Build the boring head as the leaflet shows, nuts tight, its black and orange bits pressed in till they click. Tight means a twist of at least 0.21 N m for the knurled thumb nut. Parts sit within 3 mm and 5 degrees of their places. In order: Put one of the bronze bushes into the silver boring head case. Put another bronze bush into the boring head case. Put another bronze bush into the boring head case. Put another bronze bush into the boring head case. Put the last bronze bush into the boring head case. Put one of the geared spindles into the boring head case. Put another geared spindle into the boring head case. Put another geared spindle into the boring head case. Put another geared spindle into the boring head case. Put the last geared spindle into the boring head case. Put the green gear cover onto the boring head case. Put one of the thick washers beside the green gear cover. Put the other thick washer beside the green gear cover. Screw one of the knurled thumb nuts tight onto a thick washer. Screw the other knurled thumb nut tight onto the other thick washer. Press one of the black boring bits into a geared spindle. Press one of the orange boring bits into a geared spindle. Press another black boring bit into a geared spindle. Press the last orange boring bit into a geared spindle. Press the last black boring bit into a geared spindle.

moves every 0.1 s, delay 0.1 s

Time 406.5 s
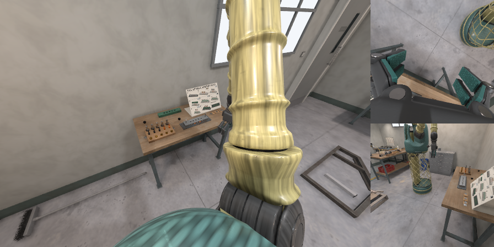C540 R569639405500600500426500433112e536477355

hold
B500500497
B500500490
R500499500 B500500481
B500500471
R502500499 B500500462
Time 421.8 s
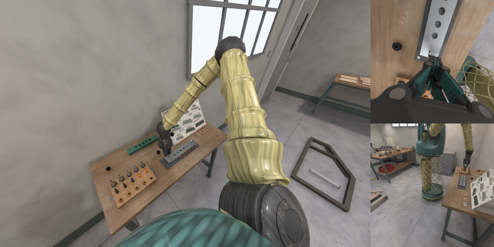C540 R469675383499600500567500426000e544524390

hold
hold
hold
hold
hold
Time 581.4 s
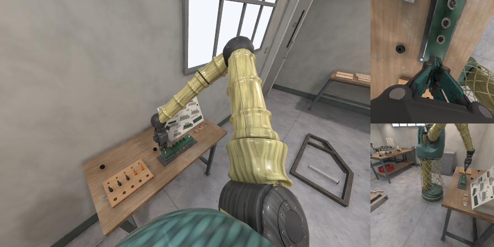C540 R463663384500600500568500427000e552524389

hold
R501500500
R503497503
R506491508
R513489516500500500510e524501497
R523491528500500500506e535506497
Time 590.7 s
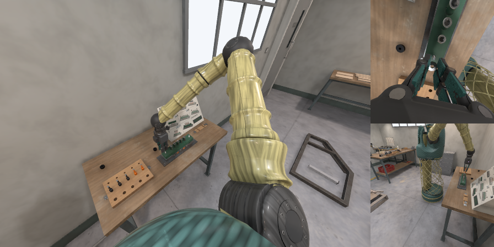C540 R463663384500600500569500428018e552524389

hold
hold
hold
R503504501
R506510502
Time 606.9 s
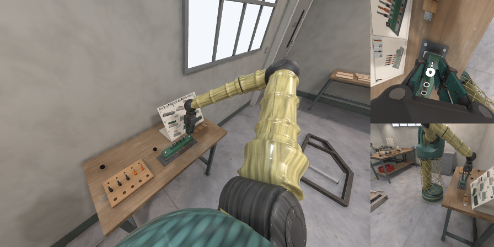C540 R509665427500600500568500427022e599541381

R501513500
R499511499
R499508499
R500507499
hold
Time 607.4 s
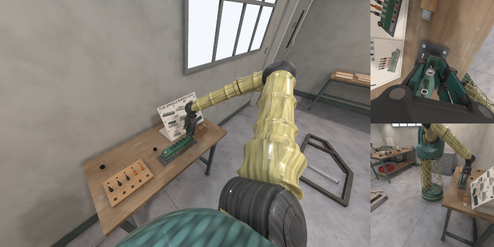C540 R510670428500600500568500427022e597543383

hold
hold
R500496499
R499487499e507499496
R496482498
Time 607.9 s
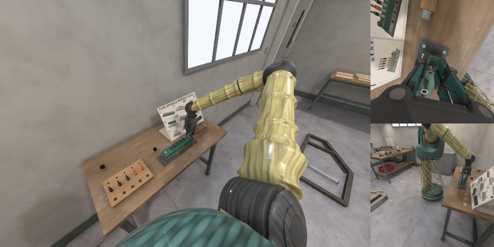C540 R510669427500600500568500427022e598543382

R493483496
R494490497
R498496499
hold
R500500499
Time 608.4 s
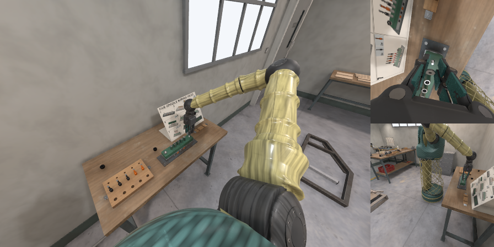C540 R509663427500600500568500427022e599541381

hold
hold
hold
hold
R501500500498500503500
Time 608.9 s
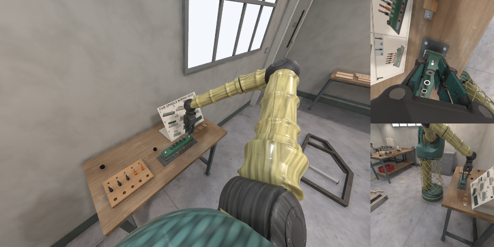C540 R508663427500600500568500427022e599541381

R501502501495500506500
R503504502491500509500
R504505503489500512500
R503505503488500514500
R504505502488500514500
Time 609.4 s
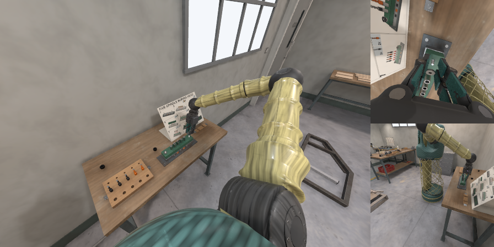C540 R509665428485598486569500427022e606549379

R503504502488500513500
R503504501489500512500
R503503501492501509500
R502502500495501506500
R500500500497500504500
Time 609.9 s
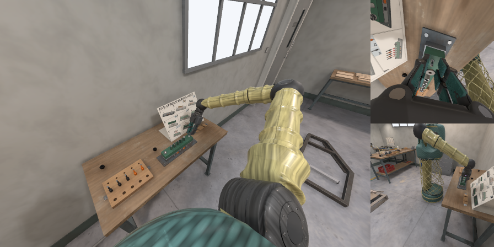C540 R511668428466588468568500427022e611560377

hold
R497499498
hold
hold
hold
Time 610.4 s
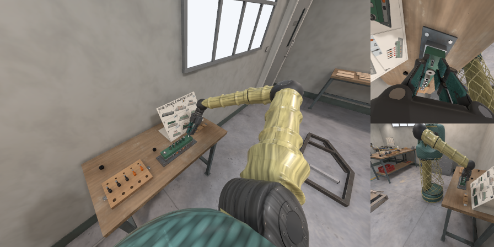C540 R510668427464587466568500427022e610561376

hold
hold
hold
R499500498
hold
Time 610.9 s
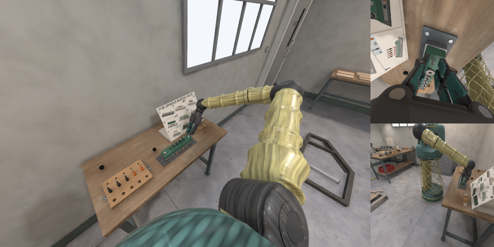C540 R509668427464587467568500427022e610561376

hold
hold
R501504500
R501507500
R501506500
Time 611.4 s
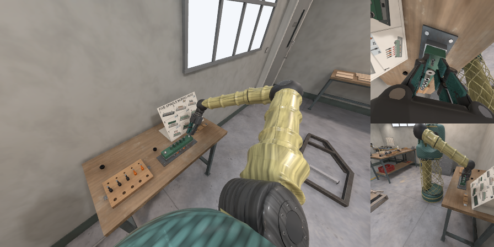C540 R511669428464587466568500427022e611561378

R501503500
hold
hold
hold
hold
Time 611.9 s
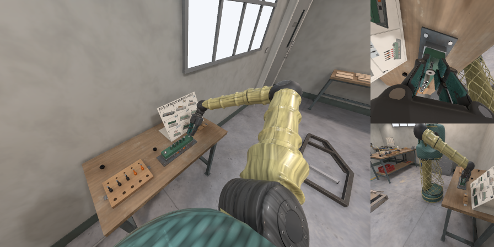C540 R511670428464587466568500427022e611561378

hold
hold
hold
hold
R499498499
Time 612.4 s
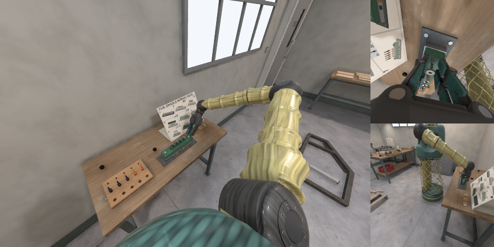C540 R510670428464587466568500427022e610561377

hold
hold
hold
R500503499
R500505499
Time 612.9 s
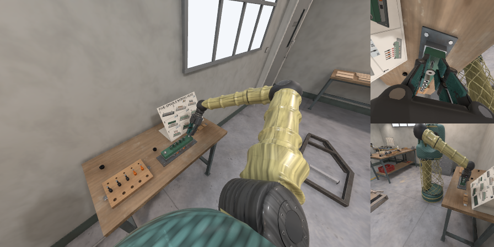C540 R510670428464587467568500427022e610561377

R500506499
R500505500
R501505500
R501505500
hold
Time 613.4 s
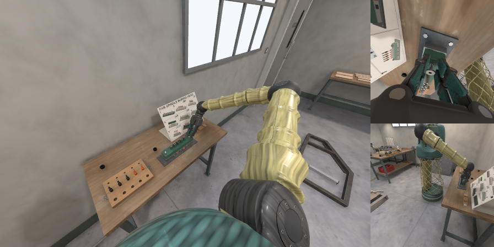C540 R511672429463587466568500427022e610562379

R501505500
hold
hold
R500498500
R501493500
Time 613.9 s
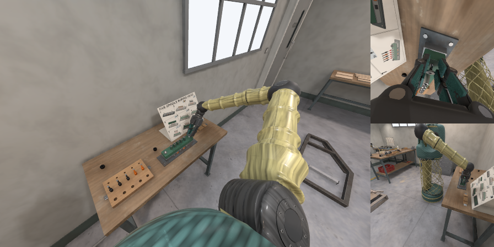C540 R511672429463587466568500427022e610562379

R499490499503500496500
R496491496506500493500e500493499
R492493493509500490500
R490495491512500487500
R489496490513500486500
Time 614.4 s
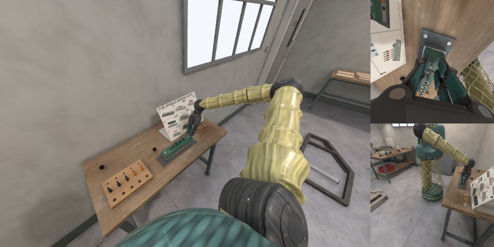C540 R508669426473593476568500427022e609558377

R489498490513500486500
R491499491512500486500e474474509
R493499493511500488500e474477508
R495499495508499491500e479483506
R497499497505499494500
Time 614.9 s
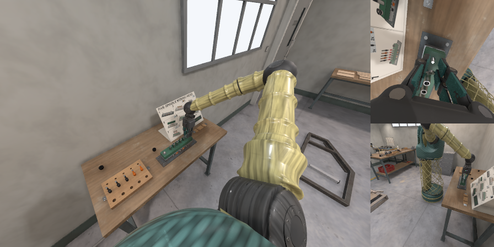C540 R504669422496600497568501427022e595542380

R499501499
hold
hold
hold
hold
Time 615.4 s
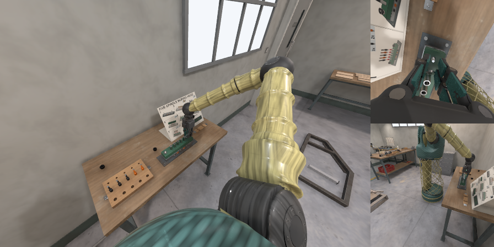C540 R505669423500600500569500427022e593539383

hold
hold
hold
R498499498
hold
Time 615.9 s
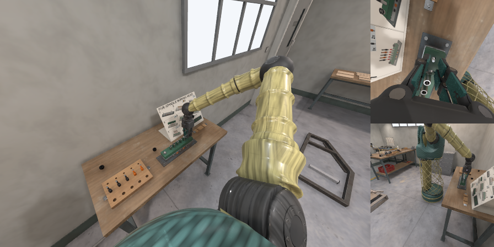C540 R504668422500600500569500427022e592539382

hold
R502501501
hold
hold
R499503500
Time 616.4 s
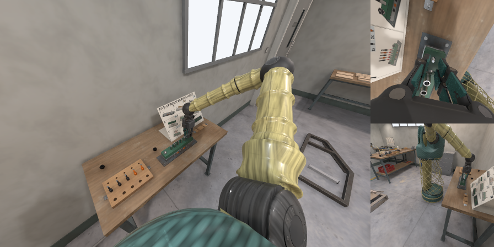C540 R505669423500600500569500427022e593540383

R500507500
R500509500
R500508500
R501506501
R502505501
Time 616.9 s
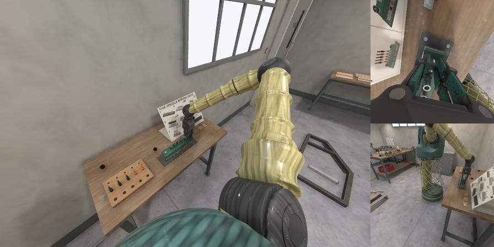C540 R506673424500600500569500427022e592541384

R502504501
R502504501
hold
R501502500500500499510
R501501499500500499508
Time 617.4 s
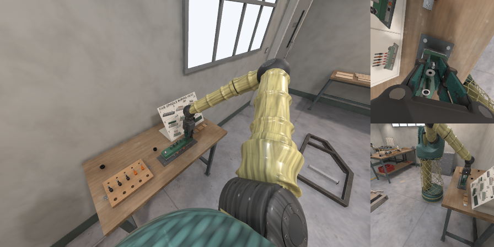C540 R507674425499600500569500427022e592541385

hold
R499501500
hold
hold
R499501500500500500470
hold
